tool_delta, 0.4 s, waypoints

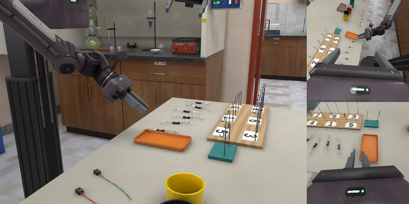R -33 242 770, 75 63 -19, -23 -2 -97, 20. L 110 -41 1034, -32 64 -70, -95 -16 28, 110. Camera 319, 0 28 96, 100 1 0

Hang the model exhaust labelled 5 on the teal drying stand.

R493475514494498508500 L499500499500500500500
